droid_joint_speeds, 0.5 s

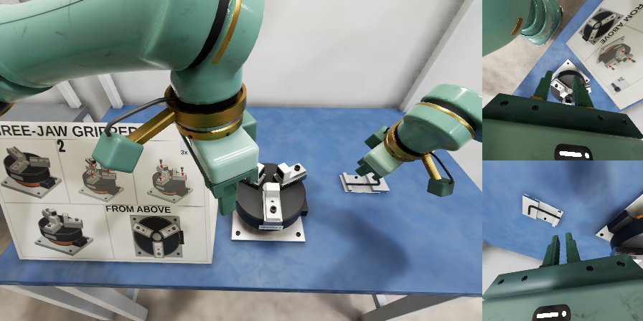R joints 114 61 -116 124 -132 79 8, 474 -274 133, 37 0 -93, -56 80 -22, 13. L joints 103 17 -73 121 152 -130 -89, 320 32 260, 0 0 -100, 88 48 0, 39. Torso joints 334. Base. Camera 147 1 510, 68 1 -74, 1 -100 0

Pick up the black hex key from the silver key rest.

[-0.07, 0.28, -0.34, -0.01, -0.41, -0.53, -1.44, 0.88, 0.00, 0.00, 0.00, 0.00, 0.00, 0.00, 0.00, 0.65, 0.000, 0.000, 0.000, 0.000]
